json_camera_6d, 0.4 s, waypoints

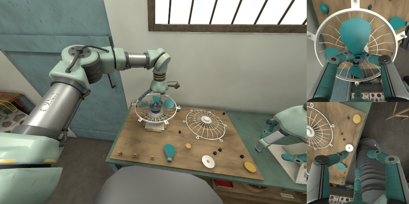R 357 137 311, 1 76 65, -34 61 -72, 54, tips 0 -35 146, 31 18 146, -31 18 147. L 31 2 592, 1 77 64, 38 59 -71, 80, tips 0 17 146, 14 -10 147, -95 -55 130. Base. Camera 594, 0 -77 -64
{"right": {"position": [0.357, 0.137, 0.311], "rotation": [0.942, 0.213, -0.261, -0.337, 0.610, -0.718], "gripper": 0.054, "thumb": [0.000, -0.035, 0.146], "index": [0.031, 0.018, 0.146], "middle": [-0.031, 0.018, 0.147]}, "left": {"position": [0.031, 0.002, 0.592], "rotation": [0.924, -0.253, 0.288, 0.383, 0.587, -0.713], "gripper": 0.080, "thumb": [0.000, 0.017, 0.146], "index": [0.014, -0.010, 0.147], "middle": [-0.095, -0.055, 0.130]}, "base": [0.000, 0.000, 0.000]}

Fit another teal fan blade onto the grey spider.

{"right": {"position": [0.357, 0.137, 0.310], "rotation": [0.942, 0.213, -0.261, -0.337, 0.610, -0.717], "gripper": 0.055, "thumb": [0.000, -0.035, 0.146], "index": [0.031, 0.018, 0.146], "middle": [-0.031, 0.018, 0.147]}, "left": {"position": [0.031, 0.002, 0.596], "rotation": [0.923, -0.256, 0.286, 0.383, 0.592, -0.709], "gripper": 0.065, "thumb": [0.000, 0.012, 0.144], "index": [0.009, -0.003, 0.144], "middle": [-0.095, -0.055, 0.130]}, "base": [0.000, 0.000, 0.000]}
